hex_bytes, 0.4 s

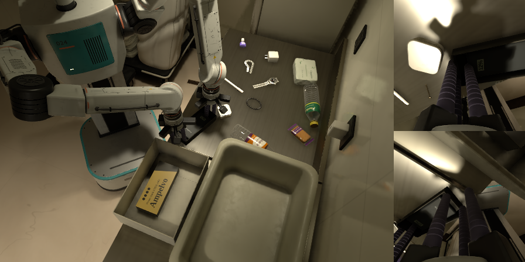R -75 966 588, 6 100 -5, -54 -1 -84, 35. L 56 981 729, 0 100 0, -70 0 -71, 20. Camera 1001, 0 84 54, 100 0 0

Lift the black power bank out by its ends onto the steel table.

7F07E48C2800800800B25804808802800800800D3D
